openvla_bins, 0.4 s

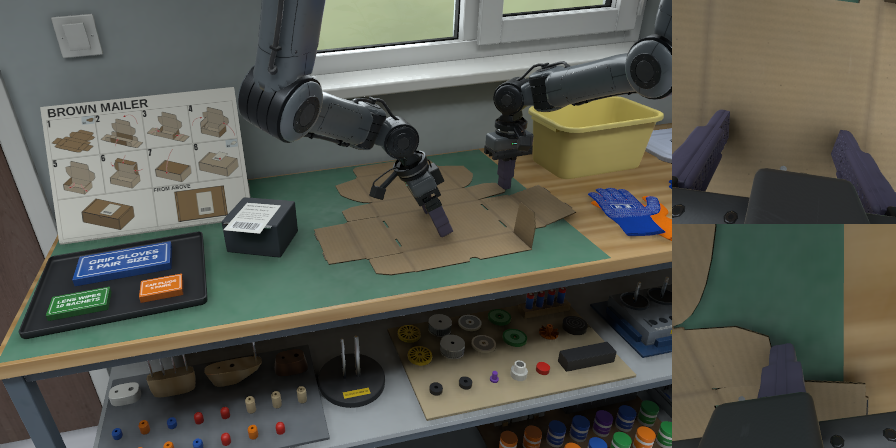R 400 -98 1259, 6 87 49, 97 -17 18, 0. L 215 -14 1134, 46 74 49, 15 48 -86, 94. Base. Camera 1376, -6 -87 -49

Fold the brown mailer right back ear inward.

118 109 115 127 128 128 0 128 128 128 128 128 128 255 128 128 128
